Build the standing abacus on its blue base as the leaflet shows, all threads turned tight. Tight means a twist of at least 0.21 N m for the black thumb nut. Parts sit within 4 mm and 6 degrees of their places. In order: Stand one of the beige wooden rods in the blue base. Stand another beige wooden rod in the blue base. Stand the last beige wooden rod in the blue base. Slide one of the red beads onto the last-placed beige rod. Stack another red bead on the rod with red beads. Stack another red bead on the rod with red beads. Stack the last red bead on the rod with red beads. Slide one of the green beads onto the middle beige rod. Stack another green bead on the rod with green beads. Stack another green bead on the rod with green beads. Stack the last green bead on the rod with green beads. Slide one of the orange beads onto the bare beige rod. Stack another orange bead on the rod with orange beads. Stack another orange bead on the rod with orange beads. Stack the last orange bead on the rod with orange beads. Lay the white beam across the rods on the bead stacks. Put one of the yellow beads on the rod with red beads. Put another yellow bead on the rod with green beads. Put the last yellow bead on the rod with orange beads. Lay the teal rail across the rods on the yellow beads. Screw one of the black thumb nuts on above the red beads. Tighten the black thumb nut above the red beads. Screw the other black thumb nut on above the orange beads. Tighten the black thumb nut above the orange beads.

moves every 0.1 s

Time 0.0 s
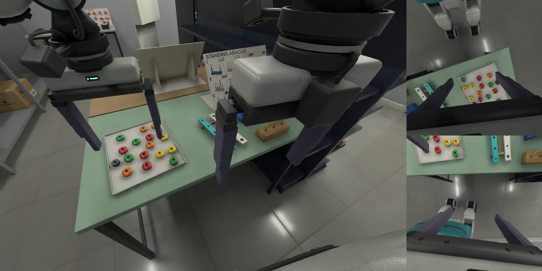C544 R523555285500600500596500527128e598494291 L455565311500600500404500473128e398504262 E485544

hold
B500500498
B500500492
B500500483
B500500474
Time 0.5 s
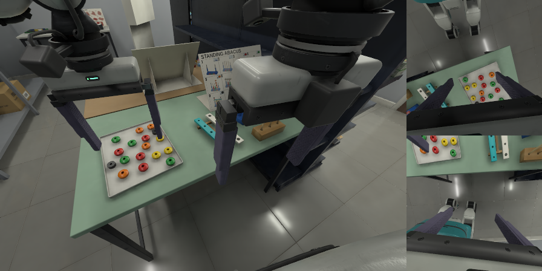C544 R523555285500600500596500527128e597494292 L455565311500600500404500473128e398504261 E485544

R501500500 L501500500 B500500466
B500500459
B500500452
B500500445
B500500439
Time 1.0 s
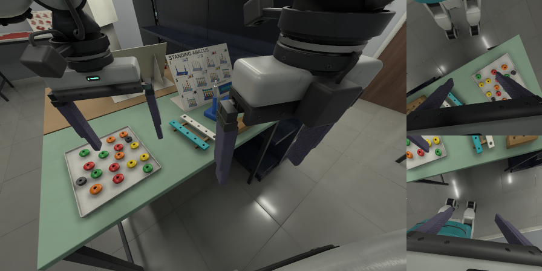C544 R523555285500600500596500527128e596494293 L455565311500600500404500473128e397504260 E485544

L501500501 B500500434
B500500429
B500500425
R501500500 B500500422
B500500420
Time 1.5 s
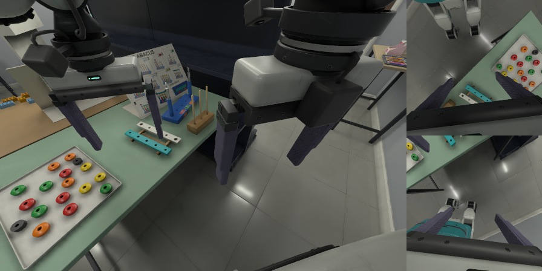C544 R523555285500600500596500527128e595494293 L455565311500600500404500473128e397504259 E485544

B500500419
B500500419
B500500420
B500500421
B500500423
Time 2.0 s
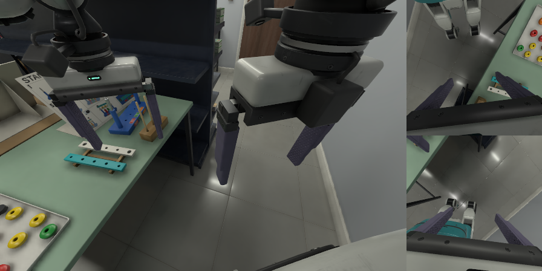C544 R523555285500600500596500527128e596494293 L455565311500600500404500473128e397504259 E485544

B500500426
B500500431
B500500436
B500500441
B500500447
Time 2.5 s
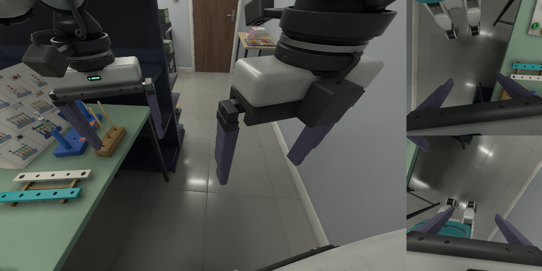C544 R523555285500600500596500527128e598494290 L455565311500600500404500473128e398504263 E485544

B500500454
R499500500 L499500499 B500500461
B500500469
B500500477
B500500486
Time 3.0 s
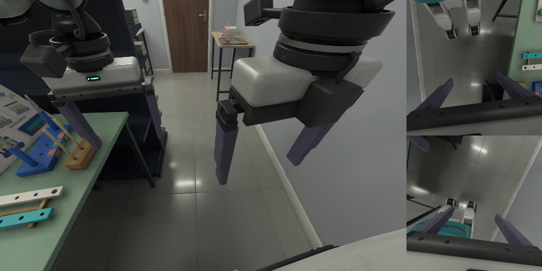C544 R523555285500600500596500527128e597494291 L455565311500600500404500473128e398504262 E485544

R499500500 L499500500 B500500494
B504500498
B512500497
B522500495
B532500492
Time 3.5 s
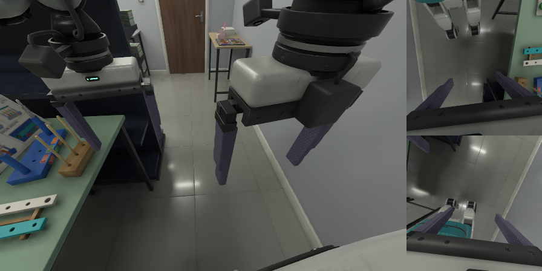C544 R523555286500600500596500527128e598494289 L455564311500600500404500473128e398504261 E485544

B541500489
B548499487
B554499486
B559499485
B563499484
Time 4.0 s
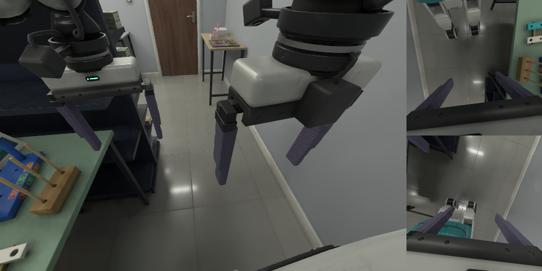C544 R523555286500600500596500527128e598494291 L455565311500600500404500473128e398504262 E485544

B566499483
B567499482
B567499482
B566499483
B563499484
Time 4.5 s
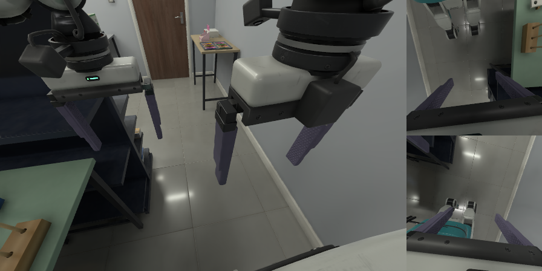C544 R523555285500600500596500527128e598494288 L455565311500600500404500473128e399504258 E485544

B559499485
B554499486
B548499487
B541500489
B533500491
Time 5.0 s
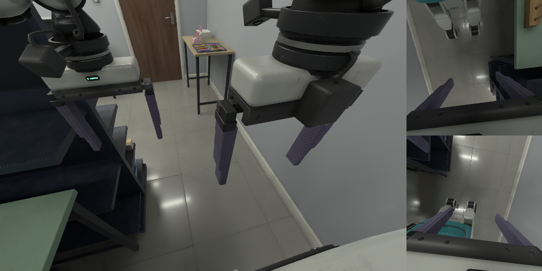C544 R523556285500600500596500527128e598494289 L455565311500600500404500473128e398504260 E485544

B523500494
B514500497
hold
B502500505
B502500514
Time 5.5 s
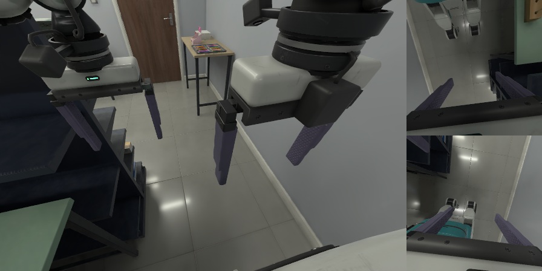C544 R523555286500600500596500527128e598494290 L455565311500600500404500473128e398504263 E485544

B505500524
B508500533
L499500500 B510500541
B512501549
B513501556
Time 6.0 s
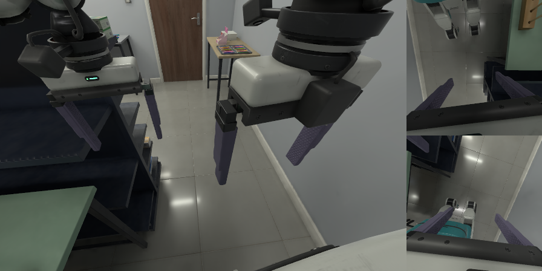C544 R523555286500600500596500527128e597494291 L455564311500600500404500473128e398504262 E485544

R499500500 B514501562
R499500500 B515501568
L499500499 B516501573
B517501576
B517501578
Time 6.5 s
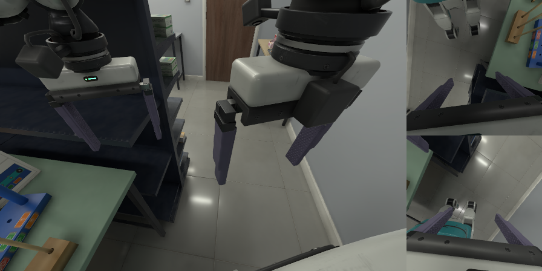C544 R523555285500600500596500527128e597493291 L455565310500600500404500473128e398504262 E485544

B518501579
B518501580
B517501579
B517502576
B516501573
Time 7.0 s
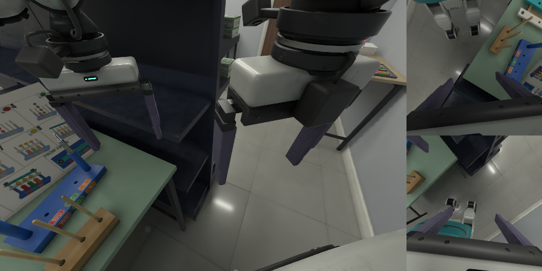C544 R523555285500600500596500527128e600493287 L455565310500600500404500473128e399504264 E485544

B515501569
B514501564
B513501557
B511500550
L501500500 B509500542
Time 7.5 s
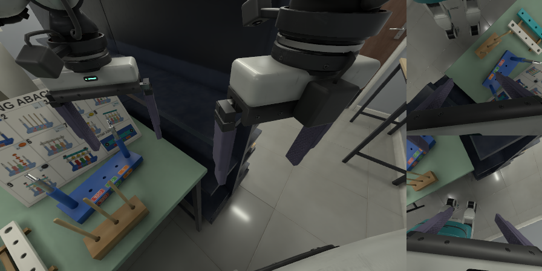C544 R523555285500600500596500527128e598493291 L455565310500600500404500473128e398504262 E485544

B508500534
L501500500 B506500525
R501500500 B504500516
L501500500 B501500507
hold
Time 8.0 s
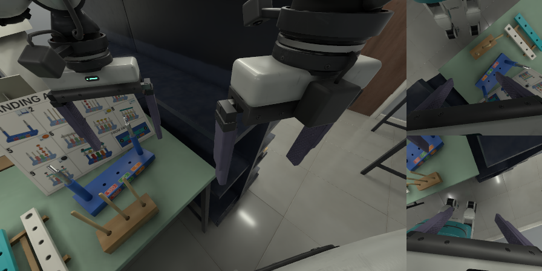C544 R523555285500600500596500527128e598494291 L455565310500600500404500473128e398504262 E485544

hold
hold
hold
E506500
E526500
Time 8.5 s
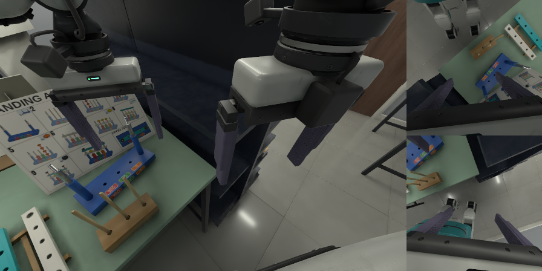C544 R524555285500600500597500525128e598494289 L456565311500600500403500474128e398504264 E485544

E557500
E591500
E619500
E636500
E641500
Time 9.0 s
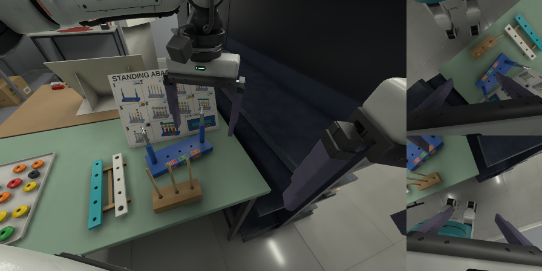C544 R550555264500600500596500470128e615494227 L506565321500600500404500529128e432504311 E517544

E632500
E611500
E578500
hold
hold
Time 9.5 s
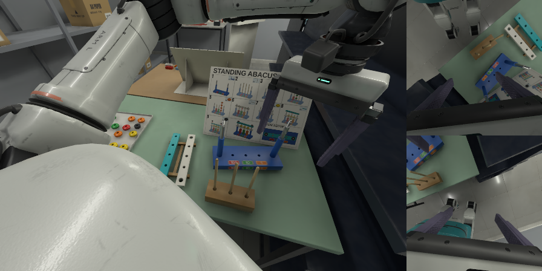C544 R560555236500600500571500429128e601494173 L549565307500600500429500571128e479504333 E545544

hold
hold
hold
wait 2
R511500487 L497502498500487500460
R523499473 L493503496500473500460
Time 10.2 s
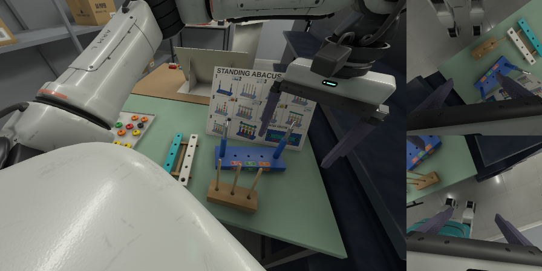C544 R564555231500600500570500428128e601495169 L549565306500600500421500561128e480504333 E546544

R529499465 L491503494500467500460
R530499463 L491504494500464500500e491491499
R531499463 L490505495500463500500e491490498
R532499463 L490504495500463500460e491492498
R532499462 L490504495500463500460e491492498
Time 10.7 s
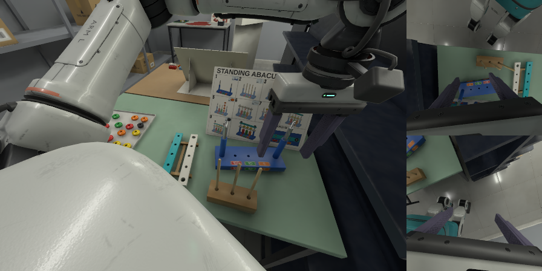C544 R579555213500600501570501428128e601512145 L544567303500600500400500504088e475500333 E546544

R530499464 L490504495499464500460e492492498
R523499473 L492504495499469500460e493493498
R515499482e490506485 L493503496500474500460
R511499488e488497486 L493503497500476500465
R507499493e492497491 L492503496500471500500
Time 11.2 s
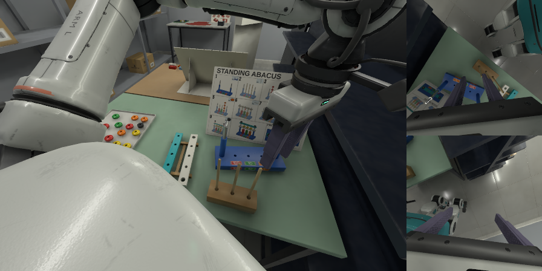C544 R590554199500600501570501428128e596522133 L539569301500600500417500444040e471495331 E546544

R503500497 L491504495500466500500
L491504495500464500500
L491504495499464500500
L492504495499469500500e493490495
L494503496500477500500
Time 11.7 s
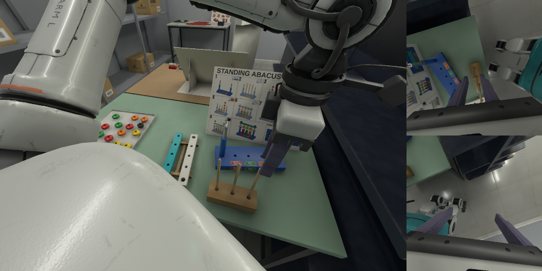C544 R591554199500600500570500428128e595522132 L535572298500600500462500407036e467491329 E546544

L496501498500487500500
hold
L500500500
hold
hold
hold
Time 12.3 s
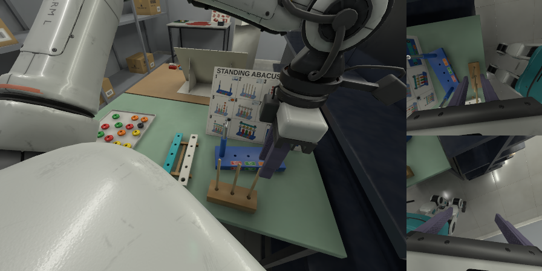C544 R591555199500600500570500428128e595522133 L534572298500600500473500404036e466490328 E546544

L500512501
L500523501
L500527501
L500526501
L500522500
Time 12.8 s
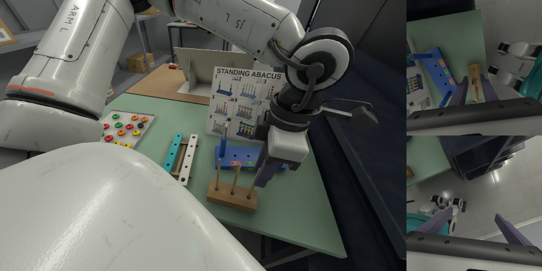C544 R591555199500600500570500428128e595522132 L534583298500600500473500404036e469494331 E546544

L500517500
L500509500
hold
L500500500
hold
L500500500500500500464
hold
L500500500
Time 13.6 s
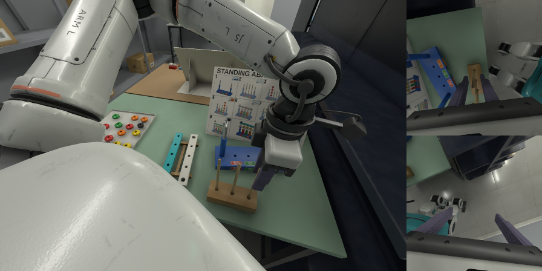C544 R591555199500600500570500428128e595522132 L534587298500600500473500404036e471495331 E546544

hold
hold
hold
hold
hold
L500485500e496492495
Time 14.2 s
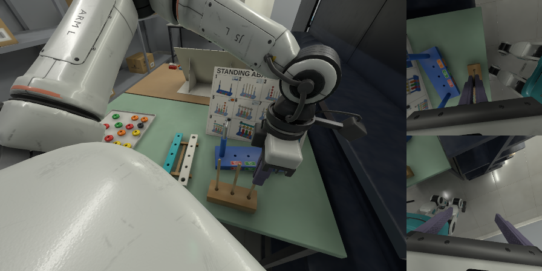C544 R591555199500600500570500428128e595522132 L534587298500600500473500404007e471495331 E546544

L500469501
L501461502
L504463507
L512477521
L519493535
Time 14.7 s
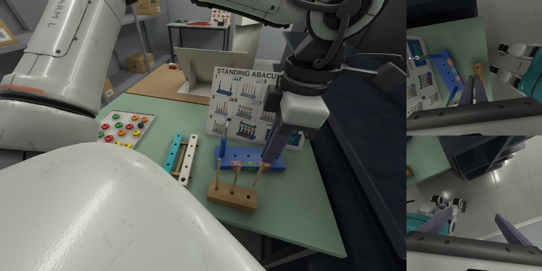C544 R591554199500600500570500428128e595522133 L537570305500600499473499404007e467491330 E546544

L523503542e511509504
L523507542501500500500
L523508542
L523508542
L523508542
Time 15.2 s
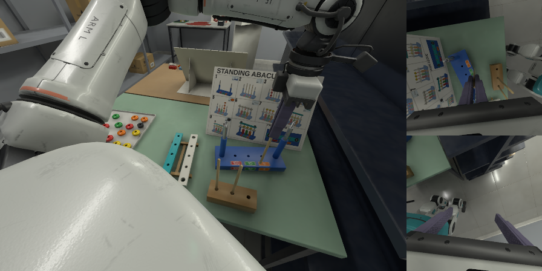C544 R591554199500600500570500428128e595522132 L549573325499600499473499404007e474498332 E546544

L522509540
L517513531
L511516519
L505511509
L502503503
